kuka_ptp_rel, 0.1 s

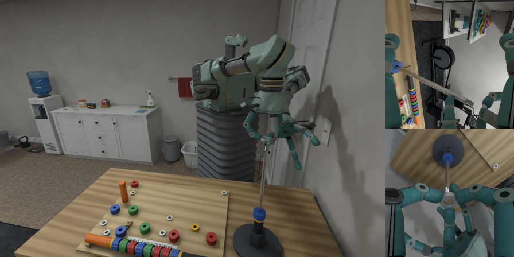R joints 110 31 -99 46 -125 130 -3, 610 -329 427, -1 0 -100, -87 49 0, 21, tips 0 -20 131, 15 8 132, -16 9 132. L joints 104 -12 -111 67 63 -44 -62, 646 -244 371, 70 -50 -51, 65 16 75, 142, tips 0 82 147, 71 -41 147, -71 -41 147. Torso joints 507. Base. Camera 969 -762 671, -83 44 -35, 48 87 -4

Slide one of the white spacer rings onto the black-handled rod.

R: PTP_REL {A1 0.03, A2 0.09, A3 0.02, A4 0.18, A5 0.00, A6 0.00, A7 0.09}
R: GRIP(5.8)
L: PTP_REL {A1 0.03, A2 0.01, A3 0.02, A4 0.09, A5 -0.04, A6 -0.08, A7 0.10}
